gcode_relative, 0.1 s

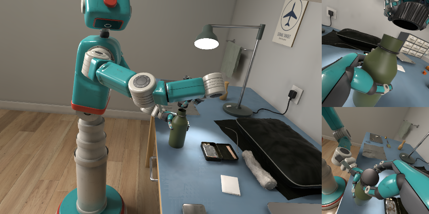R 366 -214 178, -53 23 -82, 40 92 0, 29, tips 8 12 82, 15 51 83, 4 51 83, -6 28 37, -14 27 34. L 366 -212 81, 25 -94 -24, -97 -24 -6, 50, tips 11 -1 82, 14 -61 83, 4 -61 83, -8 -62 80, -17 -61 71. Camera 202 -912 481, 11 90 -42, 99 -6 12

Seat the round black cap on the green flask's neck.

T1 G91 G1 X-0.4 Y-0.1 Z-4.4 A0.0 B0.0 C0.0 S14.4
T2 G91 G1 X0.0 Y0.0 Z0.0 A0.0 B0.0 C0.0 S35.5
